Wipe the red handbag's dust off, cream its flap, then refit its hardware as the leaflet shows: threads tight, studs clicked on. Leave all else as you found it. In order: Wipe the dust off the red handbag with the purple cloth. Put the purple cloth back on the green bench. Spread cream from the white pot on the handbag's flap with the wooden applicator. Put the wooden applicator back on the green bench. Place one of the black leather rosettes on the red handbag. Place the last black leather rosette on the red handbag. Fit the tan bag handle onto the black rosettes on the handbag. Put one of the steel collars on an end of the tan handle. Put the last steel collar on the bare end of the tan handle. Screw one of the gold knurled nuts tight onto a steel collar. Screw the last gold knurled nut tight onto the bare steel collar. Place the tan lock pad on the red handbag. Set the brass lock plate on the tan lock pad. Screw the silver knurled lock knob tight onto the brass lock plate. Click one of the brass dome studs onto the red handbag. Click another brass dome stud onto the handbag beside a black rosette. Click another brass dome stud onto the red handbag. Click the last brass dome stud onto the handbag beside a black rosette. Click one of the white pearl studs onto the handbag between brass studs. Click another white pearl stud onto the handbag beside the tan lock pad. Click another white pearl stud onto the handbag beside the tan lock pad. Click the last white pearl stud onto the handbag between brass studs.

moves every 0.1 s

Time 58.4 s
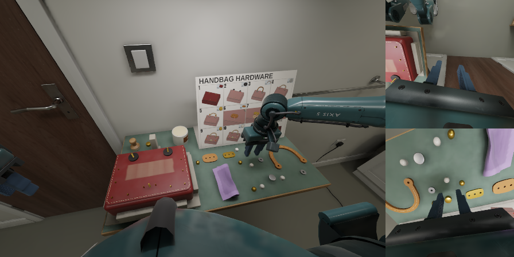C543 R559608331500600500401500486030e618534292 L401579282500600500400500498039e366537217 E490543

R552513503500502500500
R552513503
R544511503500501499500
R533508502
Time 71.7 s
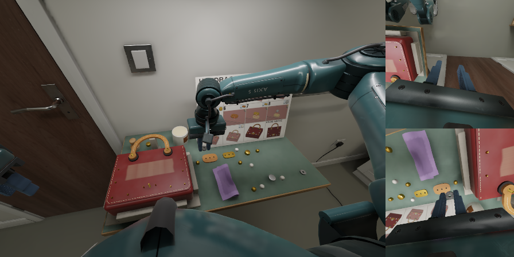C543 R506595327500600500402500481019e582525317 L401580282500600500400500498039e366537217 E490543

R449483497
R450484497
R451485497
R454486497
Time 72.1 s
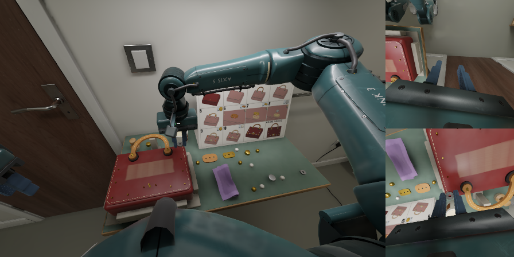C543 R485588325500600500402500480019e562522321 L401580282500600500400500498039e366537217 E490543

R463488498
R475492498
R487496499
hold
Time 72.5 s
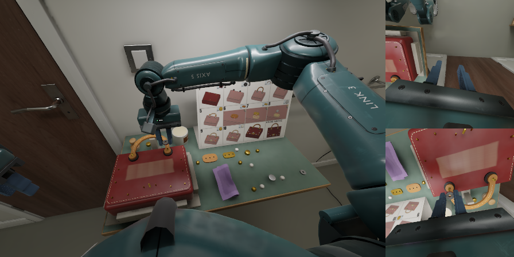C543 R476585324500600500402500481019e551521321 L401580282500600500400500498039e366537217 E490543

hold
hold
hold
R501507500
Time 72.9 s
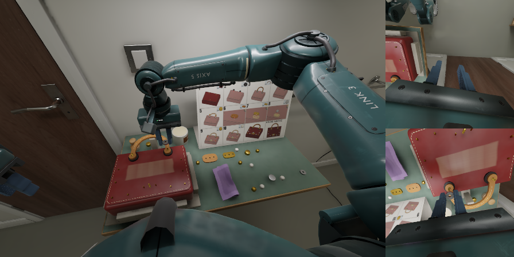C543 R476585325500600500402500480019e551521321 L401580282500600500400500498039e366537217 E490543

R501514500e499504501
R501516500e499504501
R500512500
R500509500
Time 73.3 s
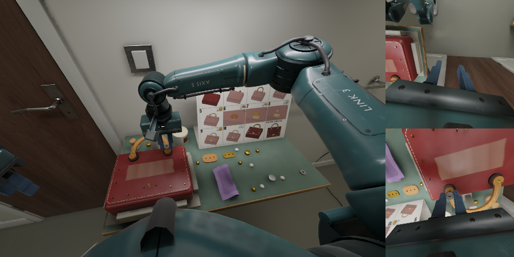C543 R476591325500600500402500480019e551523321 L401580282500600500400500498039e366537217 E490543

R501508500
R500505500
hold
hold
hold
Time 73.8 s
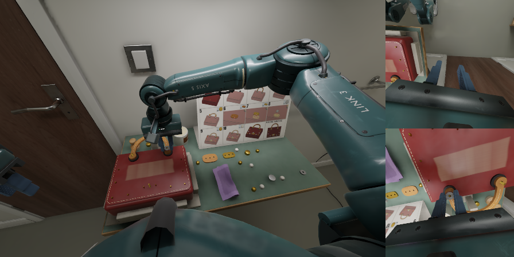C543 R476593325500600500402500480019e550524322 L401580282500600500400500498039e366537217 E490543

R500504500
R500509500
hold
hold
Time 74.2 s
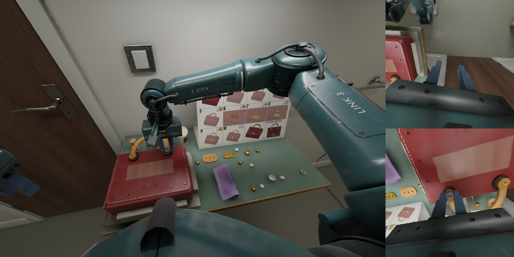C543 R476595325500600500402500480019e550525322 L401580282500600500400500498039e366537217 E490543

hold
R501501500500500500510
R501501500500500500508
hold
hold
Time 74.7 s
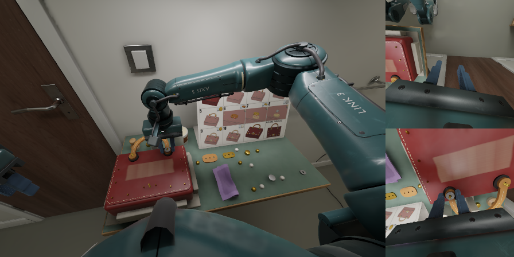C543 R477595325500600500402500480027e550525322 L401580282500600500400500498039e366537217 E490543

R504495499
R512485499
R526484499
R542495498
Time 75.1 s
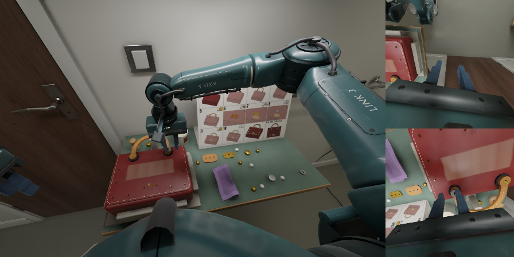C543 R482591324500600500402500480027e556523322 L401580282500600500400500498039e366537217 E490543

R553505496500500500507
R556510496e552501491
R556511496e552502487
R557511496e554504482
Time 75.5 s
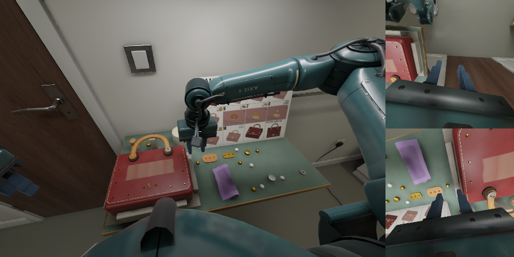C543 R505594323500600500402500480034e579523318 L401580282500600500400500498039e366537217 E490543

R557511496
R556511496
R556511496
R556512496
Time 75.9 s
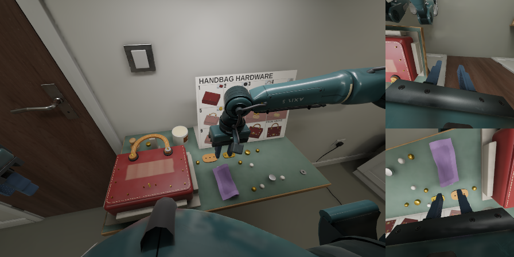C543 R529599322499600500402500480034e601527307 L401579282500600500400500498039e366537217 E490543

R557512496e544509461
R557511496
R556511496
R556511496
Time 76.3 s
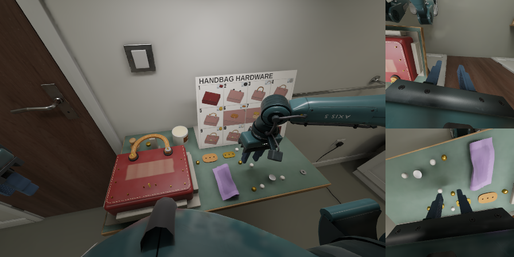C543 R550603321499600500402499480034e620532289 L401579282500600500400500498039e366537217 E490543

R557511496
R557511496
R556512496
R557512496
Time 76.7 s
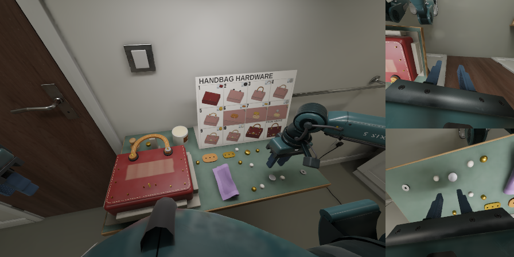C543 R576608319499600500402499480034e630539267 L401579282500600500400500498039e366537217 E490543

R556511496
R555511497
R549510497
R537507497e500508481
